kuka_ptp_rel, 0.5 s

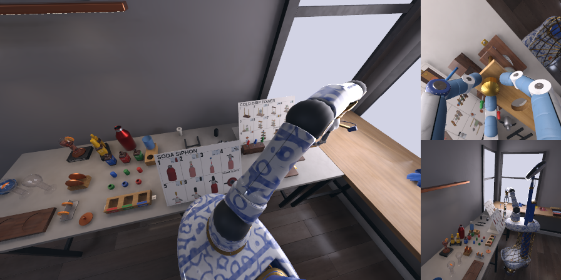R joints 78 39 -9 63 6 78 -169, 130 -561 281, -1 0 -100, 11 99 -1, 31, tips 0 -24 146, 21 12 147, -20 12 146. Torso joints 587. Base. Camera 7 109 790, 56 -35 -75, -53 -85 0

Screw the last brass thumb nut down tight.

PTP_REL {A1 -1.78, A2 0.12, A3 -3.43, A4 0.09, A5 2.53, A6 -0.04, A7 16.85}
GRIP(19.1)
SET_thumb({thumb_x 0.0, thumb_y 6.5, thumb_z 0.0})
SET_index({index_x -5.4, index_y -2.4, index_z 0.1})
SET_middle({middle_x 4.2, middle_y -2.7, middle_z 0.1})
